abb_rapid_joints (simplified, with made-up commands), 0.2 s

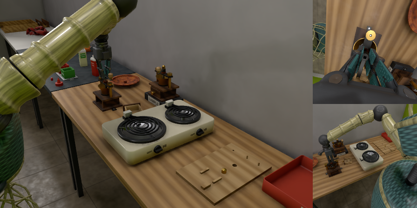R joints 120 3 62 92 122 65 -10, 682 212 177, 1 1 -100, 99 -10 1, 17. Torso joints 630. Base. Camera 22 -1004 667, 57 69 -44, 77 -64 -1
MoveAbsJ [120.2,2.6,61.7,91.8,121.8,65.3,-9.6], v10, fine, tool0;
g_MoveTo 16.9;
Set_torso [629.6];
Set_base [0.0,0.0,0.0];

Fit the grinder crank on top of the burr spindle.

MoveAbsJ [120.0,2.4,61.5,91.8,121.6,64.9,-9.5], v40, fine, tool0;
g_MoveTo 0.0;
Set_base [0.1,0.0,0.0];
